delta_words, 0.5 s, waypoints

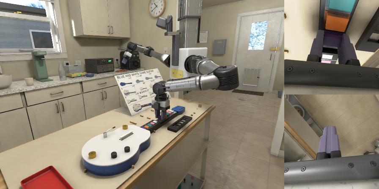R -182 103 1562, -50 85 -15, -35 -4 94, 0. L 98 378 855, 0 100 0, 76 0 -65, 29. Base. Camera 436, -1 27 96, 100 3 0

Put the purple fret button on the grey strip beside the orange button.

R right 0 L down 5 tipaway 0 open 32 B500500500
